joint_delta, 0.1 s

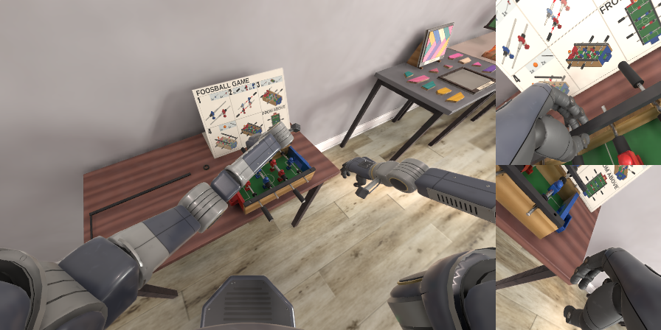R joints 76 90 -124 95 60 -19 11, 486 -393 109, 11 -25 -96, 90 44 -1, 31, tips 15 24 124, 24 70 126, 7 70 125, -10 40 66, -22 39 59. L joints -28 56 -23 37 -17 -80 77, 625 -54 98, 1 -2 -100, -85 -53 0, 9, tips 14 -35 124, 23 -59 125, 6 -60 125, -10 -40 62, -20 -38 55. Torso joints 648. Base. Head 0 53. Camera 108 -3 701, 60 0 -80, 0 -100 0

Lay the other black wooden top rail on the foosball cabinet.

R500500500500500500500499t500500500m500501500l500500500 L499499500494499506503491t504472488i497514494m499512494r500500501l501500500 B500500500
